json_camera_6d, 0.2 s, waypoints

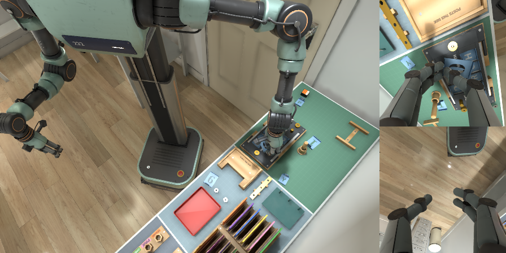R -573 105 1005, 10 49 87, 97 16 -19, 41, tips 0 -30 145, 12 28 147, -12 28 147. L 342 96 1038, 14 52 84, -26 -80 54, 0, tips 0 9 146, 12 -6 147, -12 -7 147. Base. Camera 1069, -10 -49 -87
{"right": {"position": [-0.573, 0.105, 1.005], "rotation": [0.230, -0.859, 0.458, 0.968, 0.156, -0.195], "gripper": 0.041, "thumb": [0.000, -0.030, 0.145], "index": [0.012, 0.028, 0.147], "middle": [-0.012, 0.028, 0.147]}, "left": {"position": [0.342, 0.096, 1.038], "rotation": [-0.955, 0.296, -0.029, -0.264, -0.800, 0.538], "gripper": 0.000, "thumb": [0.000, 0.009, 0.146], "index": [0.012, -0.006, 0.147], "middle": [-0.012, -0.007, 0.147]}, "base": [0.000, 0.000, 0.000]}

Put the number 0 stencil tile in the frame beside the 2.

{"right": {"position": [-0.573, 0.105, 1.005], "rotation": [0.231, -0.858, 0.458, 0.968, 0.156, -0.195], "gripper": 0.041, "thumb": [0.000, -0.029, 0.146], "index": [0.012, 0.029, 0.147], "middle": [-0.012, 0.029, 0.147]}, "left": {"position": [0.383, 0.075, 1.047], "rotation": [-0.823, 0.534, -0.196, -0.550, -0.662, 0.509], "gripper": 0.000, "thumb": [0.000, 0.004, 0.144], "index": [0.012, -0.003, 0.146], "middle": [-0.012, -0.003, 0.145]}, "base": [0.000, 0.000, 0.000]}
